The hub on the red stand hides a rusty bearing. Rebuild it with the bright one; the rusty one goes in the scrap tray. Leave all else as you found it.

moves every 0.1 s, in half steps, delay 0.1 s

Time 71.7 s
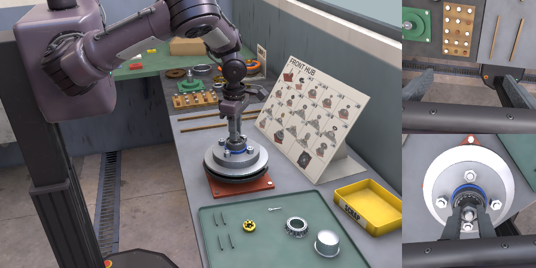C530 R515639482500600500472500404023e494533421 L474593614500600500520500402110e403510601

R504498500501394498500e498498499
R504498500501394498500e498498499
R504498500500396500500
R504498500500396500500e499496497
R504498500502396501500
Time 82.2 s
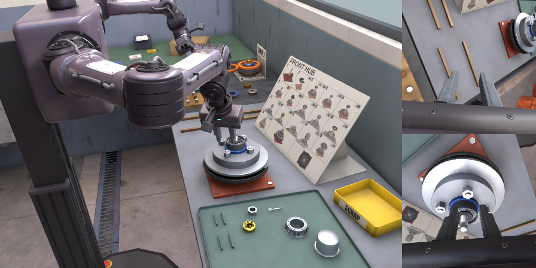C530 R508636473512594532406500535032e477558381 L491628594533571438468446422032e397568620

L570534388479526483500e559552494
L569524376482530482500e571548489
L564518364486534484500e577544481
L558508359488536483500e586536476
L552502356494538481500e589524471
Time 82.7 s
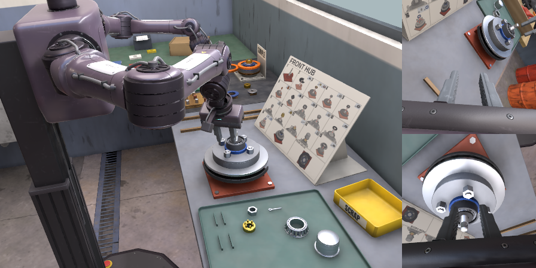C530 R508636473512594532406500535032e477558381 L508635558521555419438443446032e421583616

L544498356498540481500e594510465
L535494359503542481500e595496458
L527492366507542481500e593484453
L517492377510542480500e585474451
L511494389514540480500e580464448
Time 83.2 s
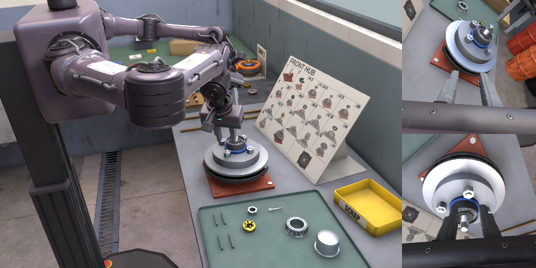C530 R508636472512594532406500535032e477558381 L516634521497556417412459475032e449581602

L508496403517538479500e572458447
L507498416520538479500e560456443
L505502428522536478500e556450443
L506502443522534478500e548444446
L509502455523532480500e538446447
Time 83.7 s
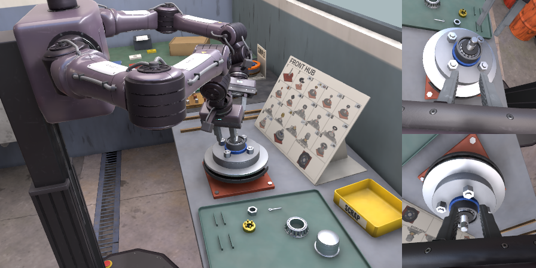C530 R508636473512594532406500535032e478558381 L517634499483573433402480503032e467568584

Re498498499 L508504466523528480500e530448450
L510502476522526482500e523450451
L515500483521524481500e517452453
L514504489522520484500e513462457
L515500492519516485500e507464468
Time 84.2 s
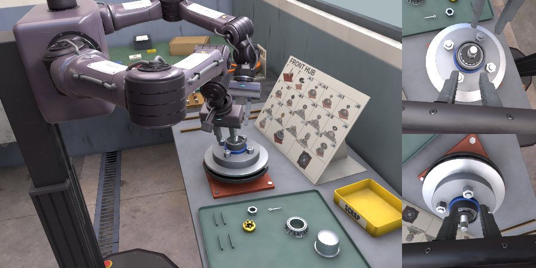C530 R508636473512594532406500535032e478557382 L520635493483588455403494525032e474555568

L515498496515514488500e504468470
L514496498514512489500e502470474
L512496499511510492500e500476482
L510498498507506495500
L509500500504502496500
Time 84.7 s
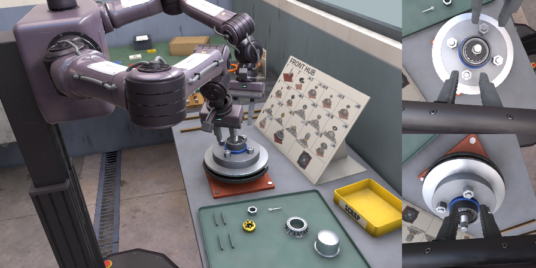C530 R508636473512594532406500535032e478558382 L522634492488594467406500534032e475548561

L505500498503502499500
hold
L504498497
hold
hold
R504514497 L503510499
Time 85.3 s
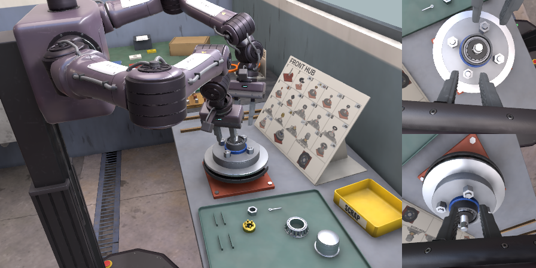C530 R508636473512594532406500535032e478557382 L523634492488594468406500535032e476548560

R502532496 L504524497
R502542496 L505536498
R504544497 L504542497
R504538497 L504538497500498500500
R501528498 L504532497
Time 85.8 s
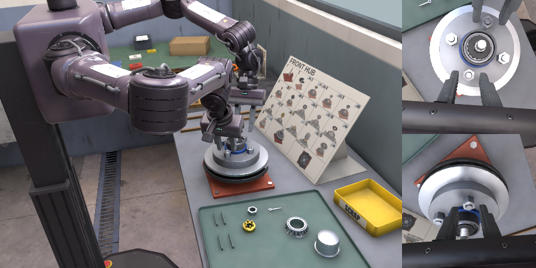C530 R508645472512594532406500535032e479562382 L523643492488594468406500535032e477553559

R501516498 L504524497
L502520496
R504500497 L504512497
hold
hold
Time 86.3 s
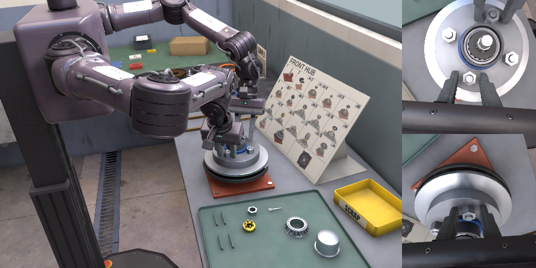C530 R508648472512594532406500535032e479563382 L523648492488594468406500534032e477556558

R503498499499500502476 L503498499500500500476
hold
hold
hold
hold
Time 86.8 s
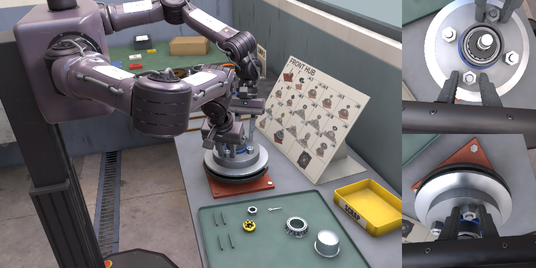C530 R508648472512594532406500535019e479562383 L523648492488594468406500534022e477556559

L504500497
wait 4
L504502497
hold
hold
R503488499 L504492497
R503478499 L504480497
R503466499 L504470497
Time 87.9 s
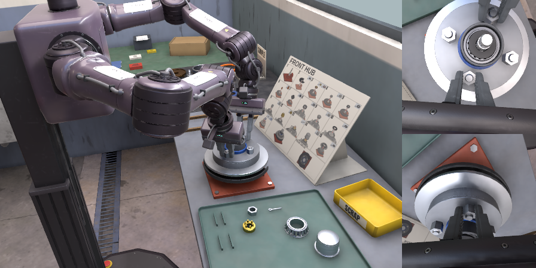C530 R508648472511594532406499535018e479562383 L523648492488594468406500534018e477556559

R503456499 L504458497
R501452498 L504452497
R500440496 L503442499
R499446497504500497500 L503448499
R503456499 L504456502
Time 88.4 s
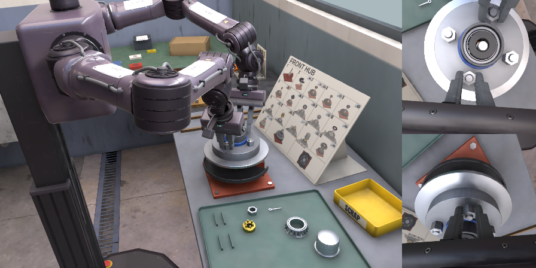C530 R508638472511594531406500535018e478559382 L523638492488594468406500535018e476551560

R502458501 L504462502
R503452499 L505454503e495476506
R500440500 L504442502e493468505
R499428497 L502430501e490462506
R499422497 L500424500e489462508
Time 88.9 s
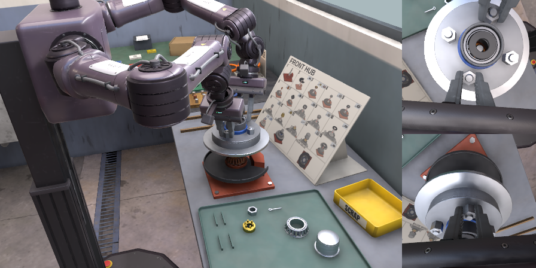C530 R509627472511594531406499535018e477555381 L523627492488594468406499535018e475544561

R499422497 L502424501e488462505
R500428504 L501430507e487466512
R498440517 L499442520e485468521
R493460541 L494462544e481476542
R486480563e536482543 L487482565e476484557
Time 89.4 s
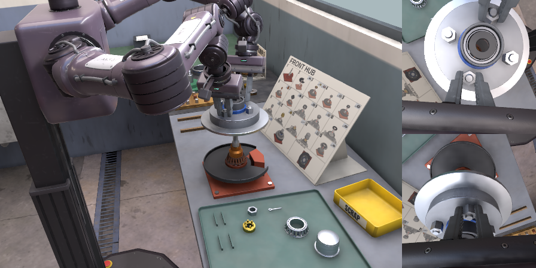C530 R508614475511594531406500535018e478550383 L522614495488594468406500535018e472538562

R484488577e544484556 L484492580e471490566
R482492580e544484565 L483494583e468494569
R480496580e541488570 L481498582e467498566
R480502575e537492573 L479502577e466502563
R482508571e534496575 L481510573e467504557
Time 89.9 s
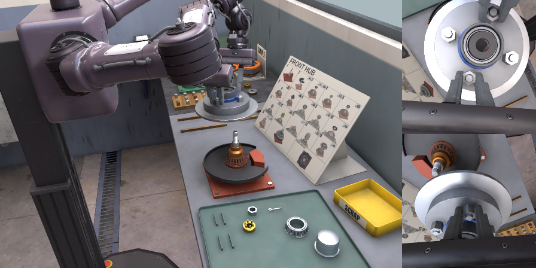C530 R503617500511594531406500535018e492547404 L517617520488594468406500534018e464537583

R483516570e532502579 L482518571e468510551
R483524570e527508581 L482528571e467510548
R483528570e523512579 L483532570e467510544
R485530569e518516579 L484532568e469512540
R486530567e512518578 L485532566e472518537
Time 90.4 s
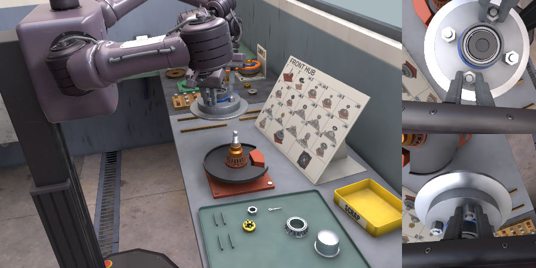C530 R498626518511594531406500535018e498550421 L513626538488594468406500535018e458540593

R487534561e509520576 L485538562e475520532
R486540554e505524570 L486542554e477520529
R489546539e501528556 L489550539e489526517
R493550523e500530540 L493552523e498528508
R498552508e501530525 L496556507e503528504
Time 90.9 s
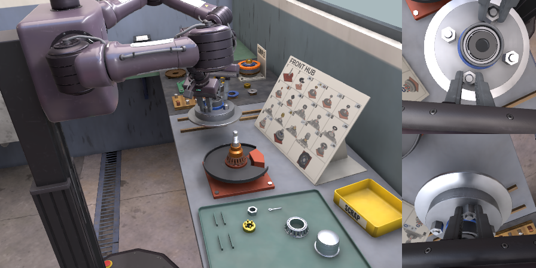C530 R494644534511594531406500535018e501559441 L509644555489594468406500534018e453548600

R499552497e500534522 L499556497e511530496
R498546495e496532516 L498548495e508528497
R500534496e497520514 L498536495e507524495
R500520496e498514513 L500522496e506516496
R500510496e498512513 L499512497e504510497
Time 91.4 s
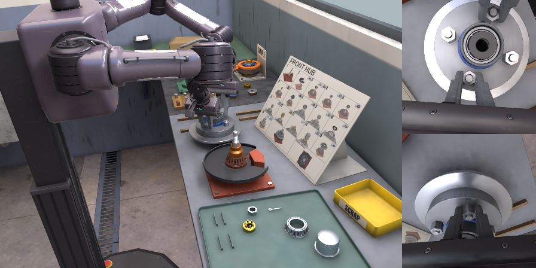C530 R494659534511594531406500534018e500567443 L509659555489594468406500534018e456555599

R500504496e499508511 L500508496e503508499
R501516498503502499516e499506511 L498516495497500501516e502508496
R503508499e499502511 L500508496e501502498
Le496508503
hold
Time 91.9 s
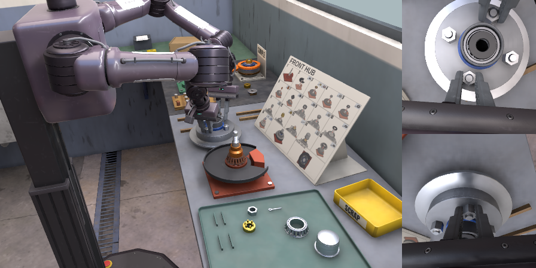C530 R494662535512594533406500535029e500569444 L509662554489594468406501534018e457557598

hold
hold
L496504498502500501500
hold
hold
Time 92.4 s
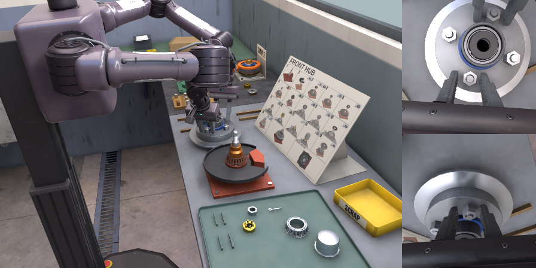C530 R494663535512594533406500535034e500569444 L509662554489594468406501534034e457557598

R500484496 L498484499
R501462494 L499462497
R503434495500498500500 L503438490
R504418488498496499500 L502428479499500502526
R508414471496490496500e501446480 L507436459
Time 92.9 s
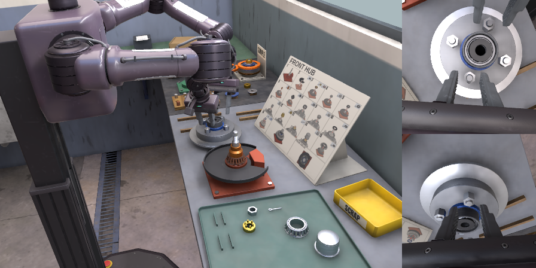C530 R495650534512594532406501534034e501563441 L509651552489594467406501534034e455552599

R515422449496482491500e499438462 L514456442
R523442424493472487500 L515472429e519488476
R527464406490466484500 L516480425e521488472
R530474401489464481500 L516482423e522496473
R528482400488462483500 L516484425e522502473
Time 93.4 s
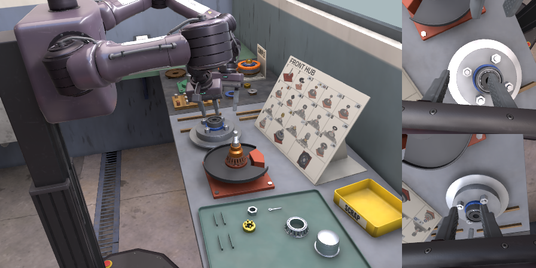C530 R500636513517594529402516507034e499550422 L512643533488594467406500535060e462549591

R528484400488462483500 L516486428e522500471
R529486398487462482500 L516486428e521498468
R533486400483456480500 L517482426e521496463
R534490401480448477500 L517484426
R536498406474438471500 L516484425
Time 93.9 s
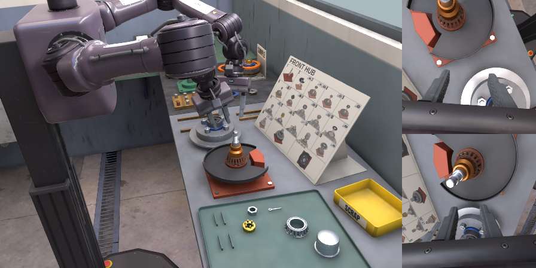C530 R508632485524594524412532464034e488546397 L516639513488594467406500534060e469549579

R541502415469430469540 L516484425
R541504422466428469540 L517486426
R540504426463428470540 L515492427
R538504425460428473538e467498463 L508508430
R537506427459430475500e465502462 L501524436
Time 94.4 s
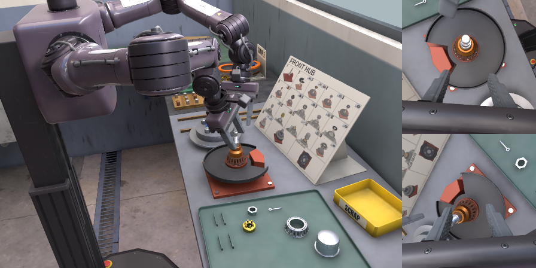C530 R517633465536592516460531414060e480546386 L518636495488594467406500534060e474549567

R536504433463436477500e464508464 L494540445501500498500
R532504440465444480500e466522465 L489550454
R526502453471456486500e471520472 L492548467500500500500
R518502469480472490500e479512480 L496540478
R510500485489486495500 L499534488
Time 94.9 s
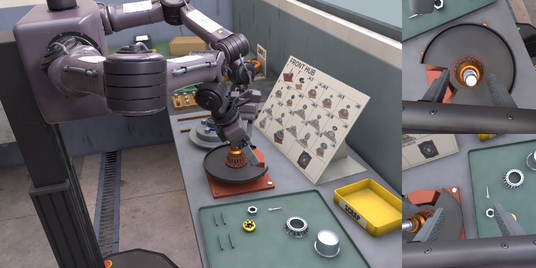C530 R525634449547588508514502401076e471550377 L516649482488594468406500535060e477558556

L502530496500500500474
R503500499 L503518499
hold
hold
hold
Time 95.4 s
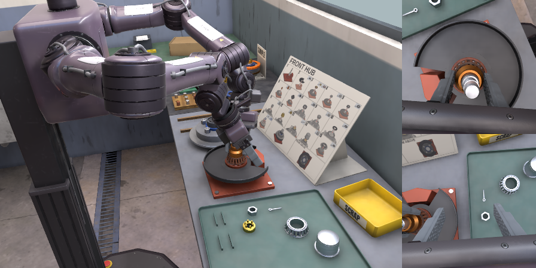C530 R525634449547588508516500401076e471550377 L515653482488594468406500535042e478560555

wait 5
L503498499
hold
hold
hold
L503482499
L503468499
L504460497
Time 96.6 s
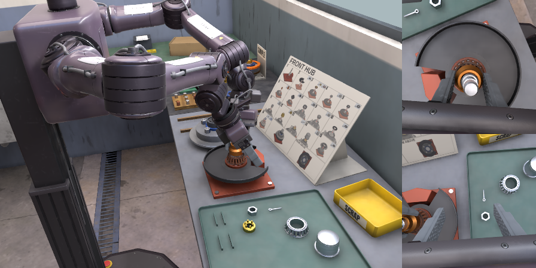C530 R525634449547588508516500401076e471550377 L516649482489594467406500534042e477558556

L504458497
L503448499e495464511
L503440499
L503434499
L504432502
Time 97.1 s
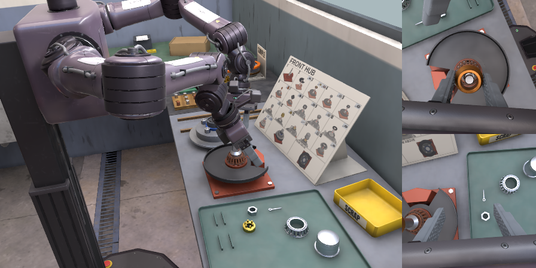C530 R525634449547588508516500401076e471550377 L515635482489594468406500534042e476549558

L502444514
L498464530
L493482555
L491494576
L488498590e469488579
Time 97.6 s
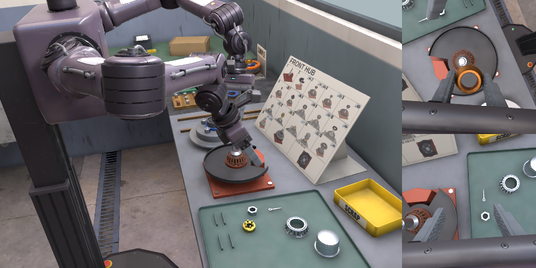C530 R525634448547588508516500401076e471550377 L514626494489594467406501534042e472545570

L486500594e463486578
L486498585
L487498574
L492498556
L497500537
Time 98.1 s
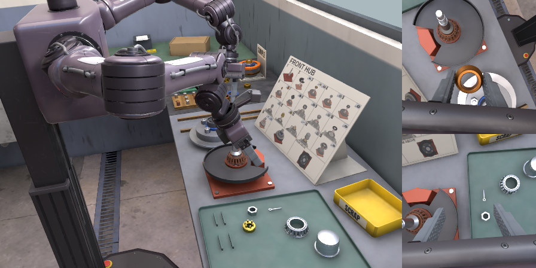C530 R525634449547588508516500401076e471550376 L509626516489594467406501534042e464543586

L500500518
R504500497 L503500504
hold
hold
R495498513
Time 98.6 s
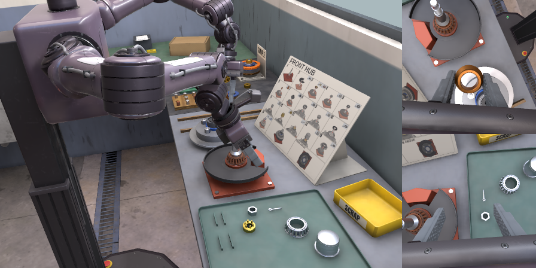C530 R525634448547588508516500401076e470550376 L509626519488594468406500535042e463543587

R488496532
R479496550501500498500
R474494565502500496500
R467492578e562472576
R463492582501500498500e565466593
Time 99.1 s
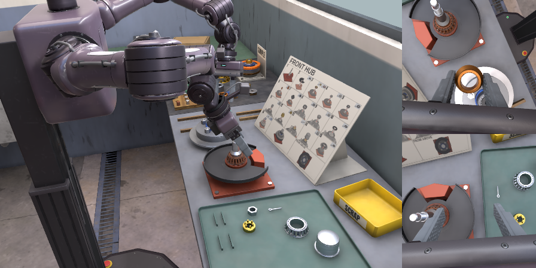C530 R518633464549587508516500401076e483546389 L509626519488594468406500535042e463543588

R466494581502498496500e558472603
R471502571
R484520550501500498500
R497538532
R512554517
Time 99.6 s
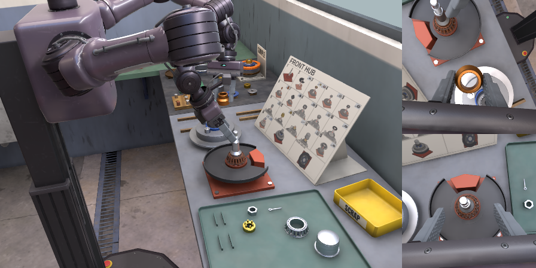C530 R511636481551585509517500401076e493543408 L509626519488594468406500535042e463543587

R520566505
R520566501
R518560500
R515548501e505522512
R513536500e505516512
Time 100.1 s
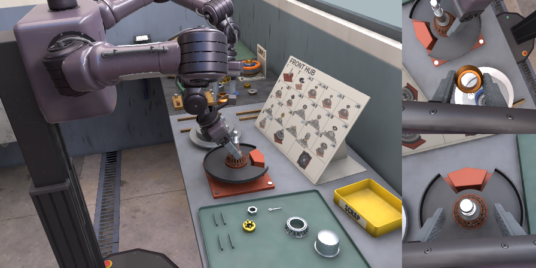C530 R516654483551586509517500401076e497554414 L509626519488594468406500535042e463543587

R512530499e503514508
R510524498
R505514498
R503504499
hold
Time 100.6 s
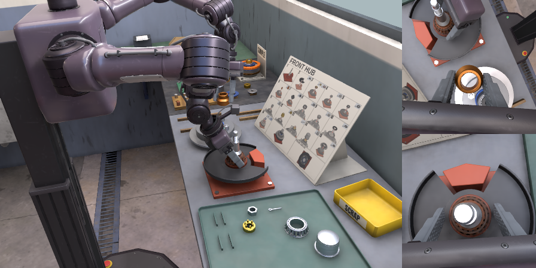C530 R517659483551586509517500401076e498557415 L509626519488594468406500535042e463543587

R504498497500500500473
hold
hold
hold
hold
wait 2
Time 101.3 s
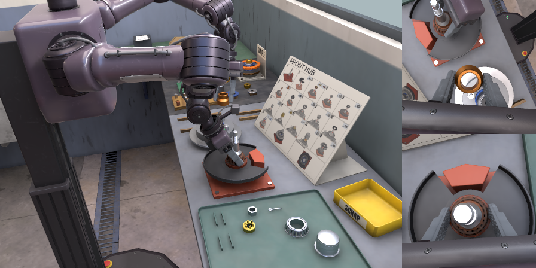C530 R517659483551585509517500401060e498557415 L509626519488594468406500535042e463543587

hold
R503486499
R503474499
R503462499
R503456499
R500448500
R500446500
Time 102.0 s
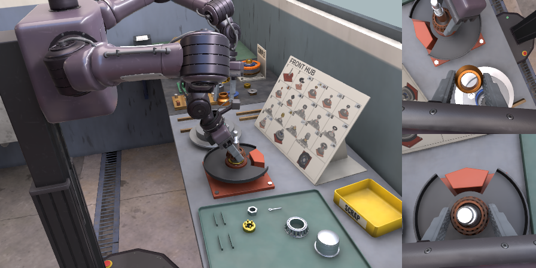C530 R517653483550586509517500401060e497553413 L509626519488594468406500535042e463543588

R501442498
R500442496e493464501
R504432497e490460497
R504428497e488462494
R507436490e485468486
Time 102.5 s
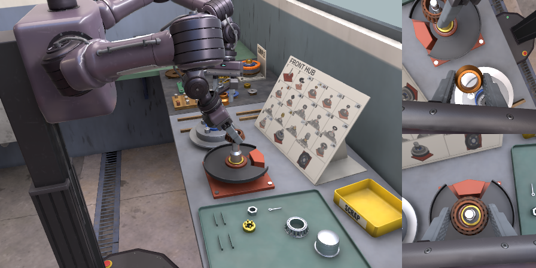C530 R517637483551585509517500401060e495545411 L509626519488594468406500535042e463543587

R510450480e482474478
R518472460e476488454
R528492436e467504436
R535504417e455518417
R540506408e443528409
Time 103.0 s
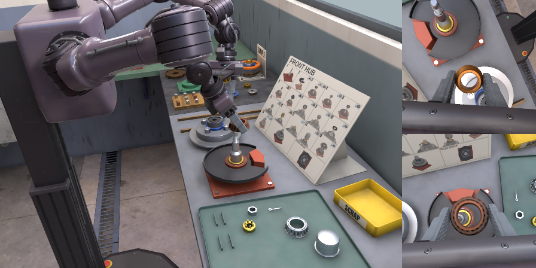C530 R521627472551585509517500401060e485542394 L509626519488594468406500535042e463543587

R542508404e433532410
R543510405e431532423
R551514412500498500500e439530440
R564518422e454526459
R576524438500496500500e477520479
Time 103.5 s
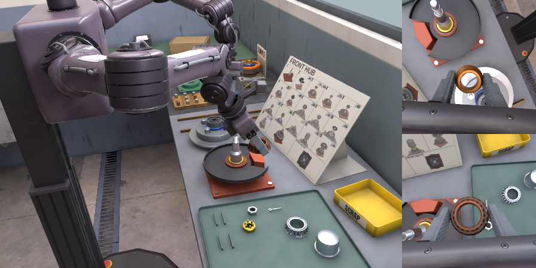C530 R534630447551586509517500402060e469551375 L509626518488594468406500535042e463543588

R587530452500494500500e499514497
R592534468500494500500e521504515
R594538482500492500500e537510528
R596536488501492498500e542516532
R597538491501492498500
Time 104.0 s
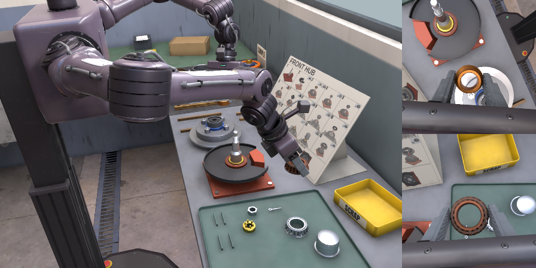C530 R555639437550586512523500403060e474553378 L509626519488594468406500535042e463543588

R597536491501492498500
R597538491500492500500
R597538491500492500500
R596536492501492498500
R589534493501494498500
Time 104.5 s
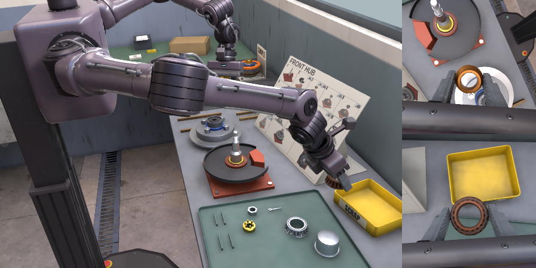C530 R581650434549586516530500405060e488559393 L509626519488594468406500535042e463543588

R580532493500494500500
R561524495
R541516498501498498500
R521508502501498498500
hold
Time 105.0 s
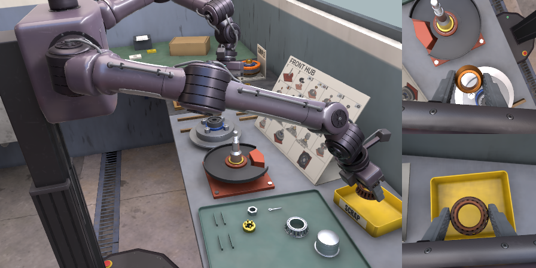C530 R600658432549585519535500406060e497570413 L509626519488594468406500535042e463543588

hold
hold
R504514500
R504530500
R505544498
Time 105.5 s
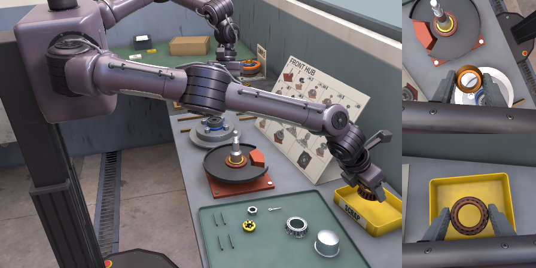C530 R600659432549585519535500406060e497571414 L509626519488594468406500535042e463543588

R508550497
R507546499
R505534498
R504526497
R507530499500500500510
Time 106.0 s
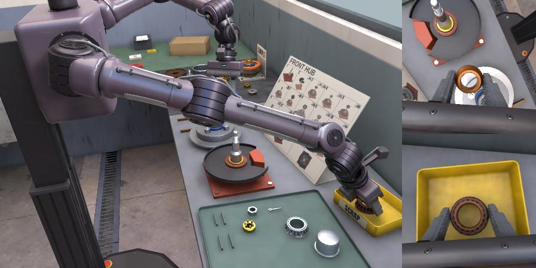C530 R600671432549585519535501406060e497582423 L509626519488594468406500535042e463543588

hold
R507508499
hold
hold
hold
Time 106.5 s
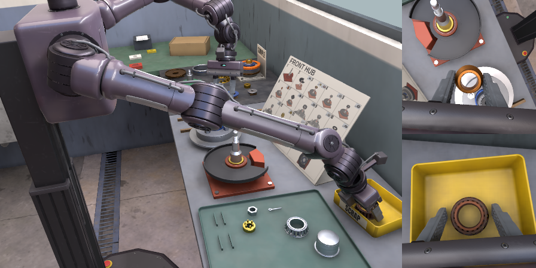C530 R600674433549585519536500407070e496586427 L509626519488594468406500535042e463543588

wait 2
R506488496
R506466496
R508440497
R501428498499500502500
R485434495499502502500
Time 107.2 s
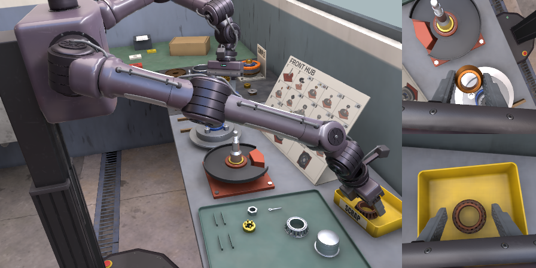C530 R601664432549585519535500406070e497574416 L509626519488594468406500535042e463543588

R467452490501504503508
R441480484501506503500e467452410
R420500480500508504500e458462409
R406512477500510504500e448474411
R405512479501510503500e443482417
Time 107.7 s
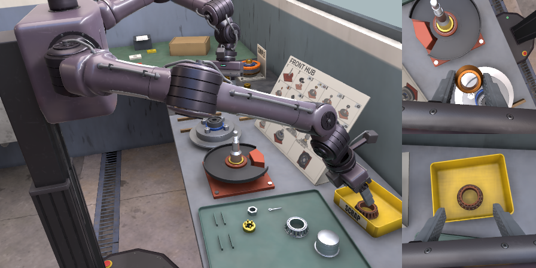C530 R585656428548586515529500404078e488562393 L509626519488594468406500535042e463542588

R403516480500510504500
R405516479500510504500
R412514480500510504500
R421512483498510504500
R442510486499506502500
